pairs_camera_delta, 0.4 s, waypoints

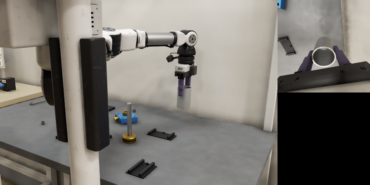R 193 -4 1212, -1 97 26, 52 -21 83, 57. Base. Camera 430, 0 -97 -25

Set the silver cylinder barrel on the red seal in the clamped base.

position x=-119 y=-47 z=-72 rotation rx=-0.1 ry=+0.0 rz=-0.1 grip=-10 | base forward=+0 left=+0 turn_left=+0.0
